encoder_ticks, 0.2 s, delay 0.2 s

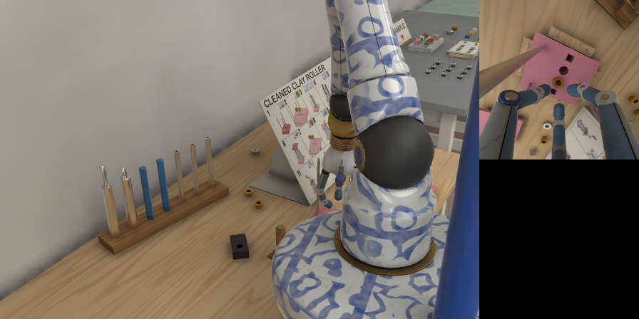R joints 57 40 -9 127 34 14 -80, 221 -320 82, 4 -1 -100, 96 -28 4, 29, tips 0 -23 146, 19 11 146, -20 11 147. Torso joints 584. Base. Camera -45 716 785, 39 -78 -48, -90 -42 -5
2692,2505,1945,3494,2432,2207,1139,29,0,-23,146,19,11,146,-20,11,147,584,0,0,2048

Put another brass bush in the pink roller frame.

2620,2412,1860,3508,2377,2301,1195,29,0,-22,146,19,11,146,-20,11,147,584,0,0,2048
